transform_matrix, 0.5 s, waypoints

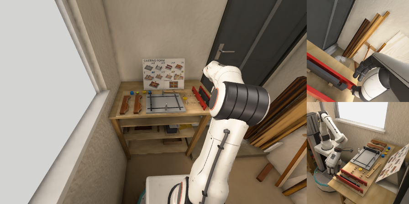R 612 -355 94, 0 0 -100, 1 -100 0, 24, tips 21 44 177, 34 89 178, 9 89 178, -14 57 94, -30 56 85. Camera 26 152 601, 76 -3 -65, -4 -100 0
matrix: 1.000 0.010 0.002 0.612 0.010 -1.000 -0.003 -0.355 0.002 0.003 -1.000 0.094; gripper: 0.024; thumb: 0.021 0.044 0.177; index: 0.034 0.089 0.178; middle: 0.009 0.089 0.178; ring: -0.014 0.057 0.094; little: -0.030 0.056 0.085

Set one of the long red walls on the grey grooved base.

matrix: 1.000 0.010 -0.001 0.612 0.010 -1.000 -0.001 -0.356 -0.001 0.001 -1.000 0.059; gripper: 0.016; thumb: 0.021 0.049 0.177; index: 0.034 0.084 0.178; middle: 0.009 0.084 0.178; little: -0.030 0.055 0.084
